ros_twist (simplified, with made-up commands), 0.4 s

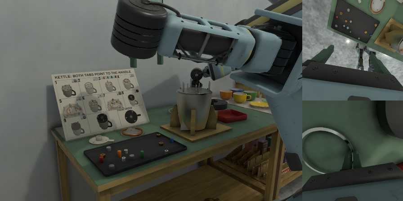R 616 -257 18, 0 -1 -100, -57 -82 1, 5. L 394 344 337, -1 -1 -100, 2 -100 1, 110. Base. Camera -159 874 395, 69 -68 -23, -70 -71 0

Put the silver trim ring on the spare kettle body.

right_twist: {linear: {x: -0.001, y: 0.001, z: 0.038}, angular: {x: 0.00, y: 0.00, z: 0.00}}
right_gripper: {position: 0.000}
left_twist: {linear: {x: 0.000, y: 0.000, z: 0.000}, angular: {x: 0.00, y: 0.00, z: 0.00}}
left_gripper: {position: 0.110}
cmd_vel: {linear: {x: 0.000, y: 0.000}, angular: {z: 0.000}}
